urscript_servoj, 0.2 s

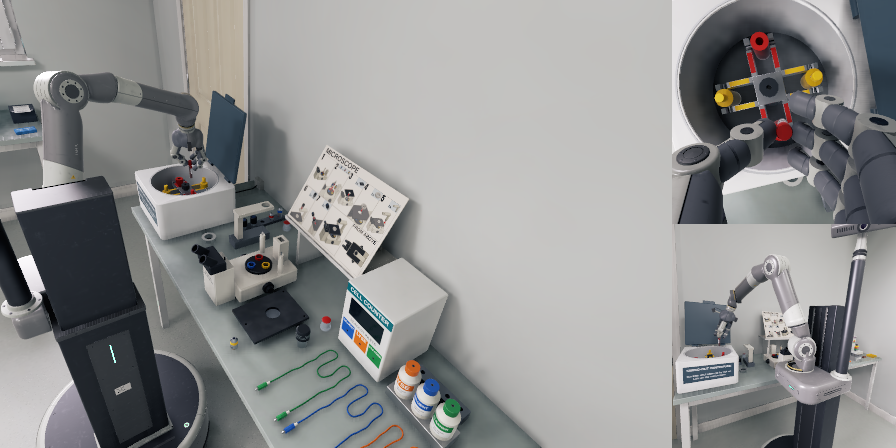R joints 19 18 -51 101 17 67 3, 387 -471 1072, 33 -11 -94, -28 -96 2, 11, tips 0 -18 176, 30 13 177, 0 16 179, -30 15 178. Torso joints 700. Base. Camera -1103 46 1844, 61 -56 -56, -61 -78 12
servoj([0.3362, 0.3191, -0.8930, 1.7689, 0.2985, 1.1780, 0.0523])
rq_move(236)
set_thumb([0.000, -0.018, 0.176])
set_index([0.030, 0.013, 0.177])
set_middle([0.000, 0.016, 0.179])
set_ring([-0.030, 0.015, 0.178])
set_torso([0.700])
set_base([0.000, 0.000, 0.0000])

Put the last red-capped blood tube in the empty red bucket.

servoj([0.3156, 0.3732, -0.8473, 1.7036, 0.3321, 1.1849, 0.0773])
rq_move(255)
set_thumb([0.000, -0.016, 0.175])
set_index([0.030, 0.012, 0.177])
set_middle([0.000, 0.012, 0.177])
set_ring([-0.030, 0.014, 0.177])
set_base([0.000, 0.000, 0.0002])
